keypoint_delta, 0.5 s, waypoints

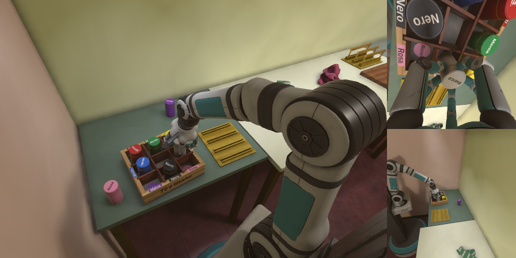R -44 656 576, -17 95 26, 7 -25 97, 46, tips 0 -29 146, 29 -10 146, 20 27 146, -18 25 146, -28 -9 146. Base. Camera 786, 1 71 70, 100 -1 0

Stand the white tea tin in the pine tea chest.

R500529499501497515499504486t500504498i495502498m497496498r503496498l505502498 B500500500
